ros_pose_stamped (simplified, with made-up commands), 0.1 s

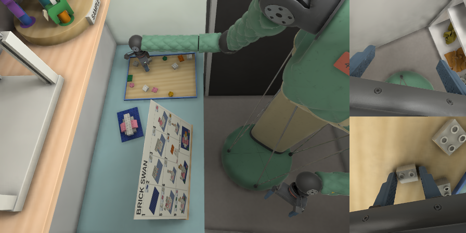R 147 -889 25, 0 0 -100, -41 -91 0, 40. L 361 144 -11, 50 0 -86, 0 -100 0, 110. Base. Camera 595 -147 1049, -26 -33 -91, -62 77 -11
right_pose: {position: {x: 0.1465, y: -0.8894, z: 0.0249}, orientation: {x: -0.978, y: 0.208, z: 0.000, w: 0.002}}
right_gripper: {position: 0.0402}
left_pose: {position: {x: 0.3613, y: 0.1435, z: -0.0110}, orientation: {x: 0.965, y: 0.000, z: 0.261, w: 0.002}}
left_gripper: {position: 0.1100}
base: {forward: 0.0000, left: 0.0000, turn_left: 0.000}

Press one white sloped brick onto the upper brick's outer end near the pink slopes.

right_pose: {position: {x: 0.1465, y: -0.8895, z: 0.0250}, orientation: {x: -0.978, y: 0.208, z: 0.000, w: 0.001}}
right_gripper: {position: 0.0011}
base: {forward: -0.0001, left: 0.0000, turn_left: 0.000}
